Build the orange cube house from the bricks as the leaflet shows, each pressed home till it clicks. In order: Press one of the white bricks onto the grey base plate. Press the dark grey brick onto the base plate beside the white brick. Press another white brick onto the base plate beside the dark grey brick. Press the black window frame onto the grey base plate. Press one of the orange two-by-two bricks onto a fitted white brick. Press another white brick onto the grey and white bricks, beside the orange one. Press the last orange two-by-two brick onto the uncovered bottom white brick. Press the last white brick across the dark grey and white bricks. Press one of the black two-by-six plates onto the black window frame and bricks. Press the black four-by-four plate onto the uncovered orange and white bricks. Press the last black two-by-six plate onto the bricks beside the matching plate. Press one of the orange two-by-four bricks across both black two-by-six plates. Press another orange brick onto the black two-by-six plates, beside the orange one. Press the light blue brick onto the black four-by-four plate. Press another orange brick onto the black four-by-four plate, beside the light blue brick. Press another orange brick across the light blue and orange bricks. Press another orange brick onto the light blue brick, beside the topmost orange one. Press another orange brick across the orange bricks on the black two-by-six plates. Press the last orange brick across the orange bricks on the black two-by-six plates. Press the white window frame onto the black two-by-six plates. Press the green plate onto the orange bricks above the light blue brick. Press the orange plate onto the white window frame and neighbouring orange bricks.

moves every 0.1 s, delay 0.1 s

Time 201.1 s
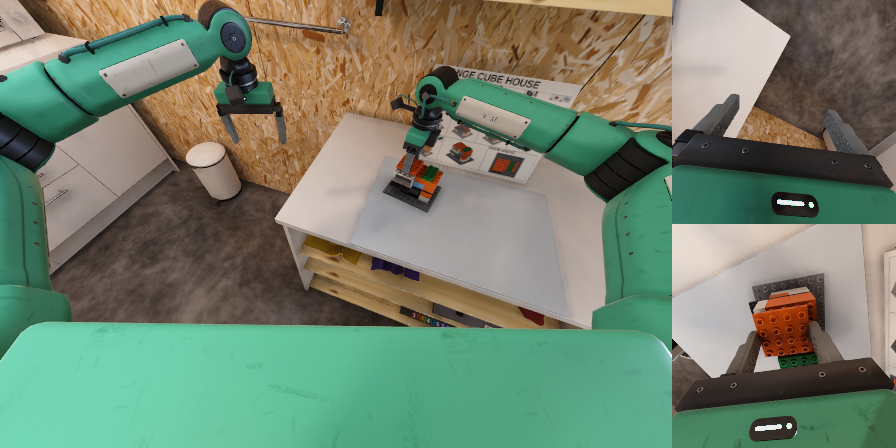C555 R556615385501600499555500583063e620559317 L451587374500600499400500500110e379544317

hold
hold
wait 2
R501499499
R502500499
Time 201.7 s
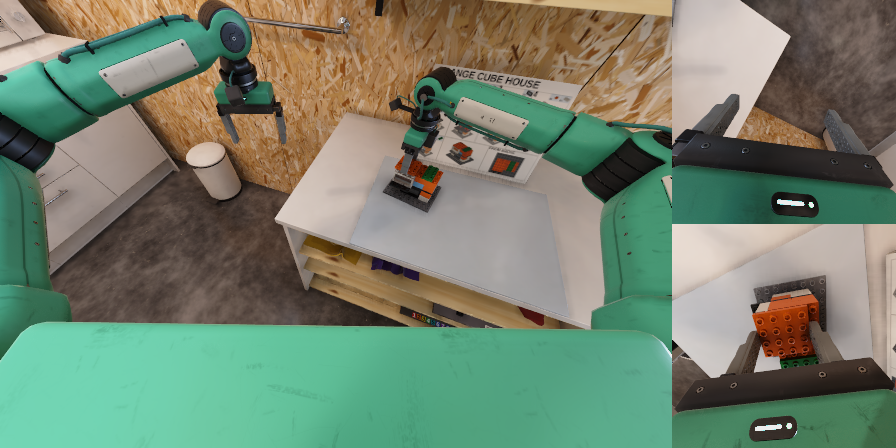C555 R556615385500600500555500583063e620559317 L451587374500600499400500500110e379544317

hold
R500499499
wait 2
R500502498
R501504498
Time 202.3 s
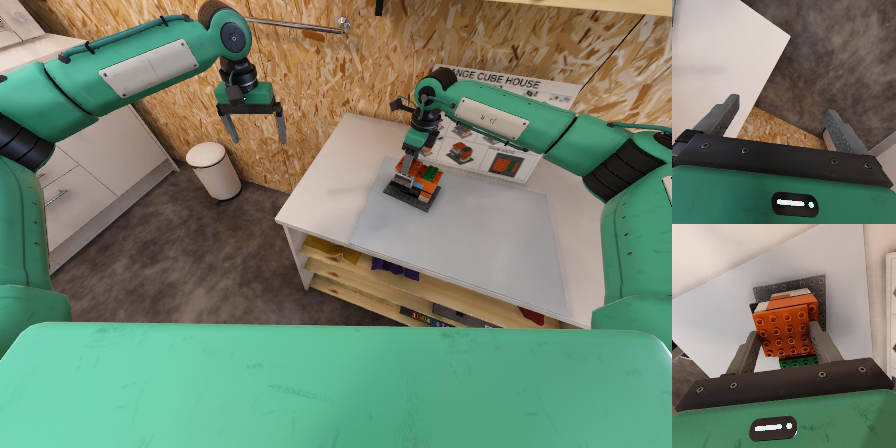C555 R556615385500600500555500583063e620559317 L451587374500600499400500500110e379544317

R502503498
R502501498
R500500499
R499500501501499499500
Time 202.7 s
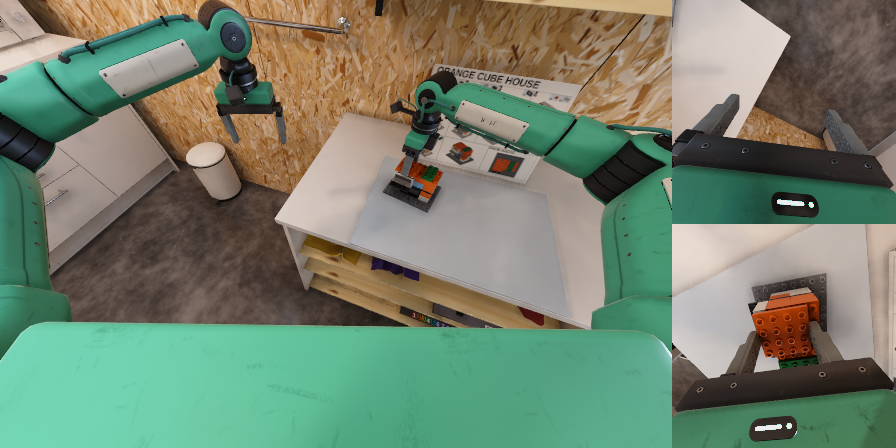C555 R557616384500600500555500583063e621560317 L451587374500600499400500500110e379544317

R498500500
R498500499
R499500497
hold
